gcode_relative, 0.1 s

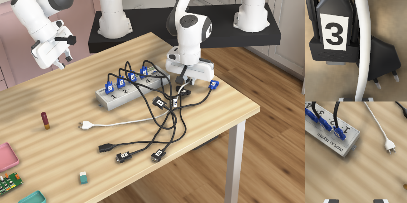R 725 -461 997, 15 45 -88, 94 -34 -1, 39. L 634 8 816, 0 0 -100, -46 -89 0, 8. Camera 2045 -56 1852, -78 -5 -63, -2 100 -6

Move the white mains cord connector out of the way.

T1 G91 G1 X0.0 Y0.1 Z0.0
T2 G91 G1 X0.0 Y0.1 Z0.0 A0.0 B0.0 C0.0 S28.0
